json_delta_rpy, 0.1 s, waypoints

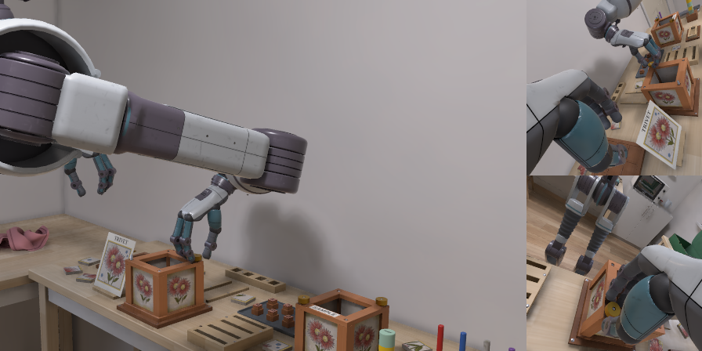R 552 132 152, -5 1 -100, -99 13 5, 27, tips 22 34 154, 33 82 155, 9 82 154. L 434 474 271, 13 -12 -98, -71 68 -17, 36, tips 22 -30 153, 34 -86 155, 9 -86 154. Base. Camera -369 -1225 652, 63 76 -18, 77 -64 2

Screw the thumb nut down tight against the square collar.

{"right": {"position": {"x": 1.5, "y": -1.8, "z": 1.0}, "rotation": {"roll": 0.0, "pitch": -0.2, "yaw": -0.4}, "grip": 0.16, "thumb": {"thumb_x": 0.0, "thumb_y": 6.0, "thumb_z": 0.0}, "index": {"index_x": 0.0, "index_y": -6.0, "index_z": 0.0}, "middle": {"middle_x": 0.0, "middle_y": -5.0, "middle_z": 0.0}}, "left": {"position": {"x": 0.9, "y": -0.1, "z": 1.2}, "rotation": {"roll": 0.0, "pitch": 0.0, "yaw": 0.2}, "grip": 0.31, "thumb": {"thumb_x": 0.1, "thumb_y": -0.1, "thumb_z": 0.2}, "index": {"index_x": 0.0, "index_y": 0.6, "index_z": 0.1}, "middle": {"middle_x": 0.0, "middle_y": -0.2, "middle_z": 0.1}}}
